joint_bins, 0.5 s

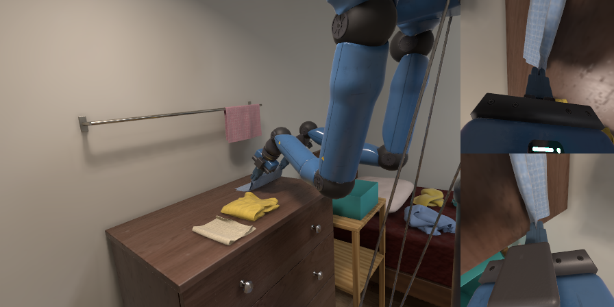R joints -2 2 113 -2 -75 -88, 577 -202 257, 64 0 -77, 77 0 64, 2. L joints -31 11 101 -20 -77 119, 578 1 259, 64 0 -77, -77 0 -64, 2. Torso joints 788. Base. Camera -109 801 558, 71 -69 -18, -71 -70 -10

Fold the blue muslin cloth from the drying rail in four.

127 109 132 127 143 129 0 121 112 131 123 137 139 0 128 128 128 128
